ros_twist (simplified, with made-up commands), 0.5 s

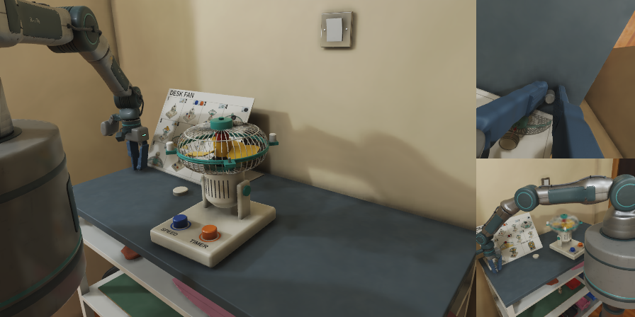R 487 554 14, 0 -1 -100, -31 95 0, 15. Base. Camera 72 -680 464, 54 78 -33, 81 -58 -4

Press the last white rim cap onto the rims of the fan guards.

twist: {linear: {x: 0.000, y: -0.007, z: 0.063}, angular: {x: 0.00, y: 0.00, z: 0.00}}
gripper: {position: 0.000}
cmd_vel: {linear: {x: 0.000, y: 0.000}, angular: {z: 0.000}}
